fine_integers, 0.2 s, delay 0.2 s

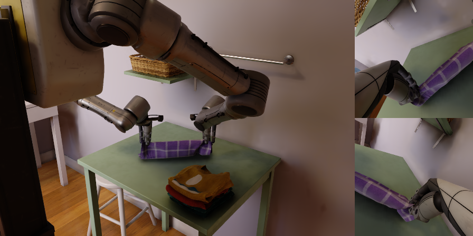R 678 -66 92, 4 4 -100, 78 62 6, 0, tips 18 49 132, 25 63 135, 7 61 135, -11 52 130. L 503 127 93, 4 4 -100, -78 -62 -5, 0, tips 18 -45 133, 22 -60 136, 6 -57 135, -11 -58 130. Base. Camera -317 -718 662, 72 59 -36, 64 -77 0
67784,-6584,9233,13578,28046,808,0,1845,4889,13204,2498,6268,13539,671,6060,13522,-1144,5219,13016,50344,12687,9269,-27829,13475,-332,0,1769,-4506,13348,2172,-5964,13588,555,-5675,13497,-1136,-5754,12969,0,0,0

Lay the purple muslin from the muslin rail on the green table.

65230,-8982,6017,13156,28080,1327,0,2040,7062,12116,2207,4537,12821,623,5185,13111,-1145,5336,13018,47751,10297,6065,-27658,12998,-620,7,2070,-7086,12108,2117,-4060,12771,615,-4926,13149,-1137,-5739,12962,-5,-2,0
